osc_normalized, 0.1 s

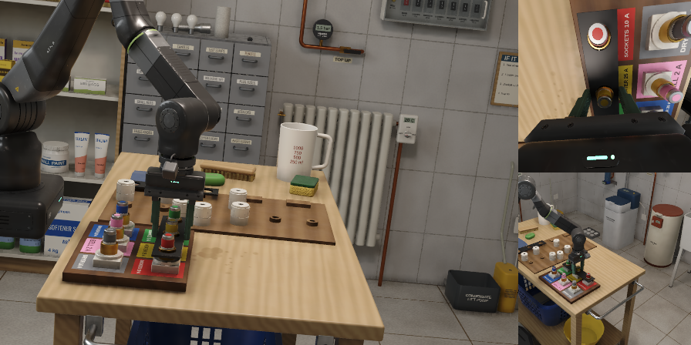R 456 -361 913, 0 0 -100, -100 2 0, 51. Base. Camera 502 -1957 1447, 7 97 -24, 99 -4 10

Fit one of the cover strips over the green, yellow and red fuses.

[0.000, 0.000, -0.012, 0.000, 0.000, 0.000, 0.25, 0.000, 0.000, 0.000]
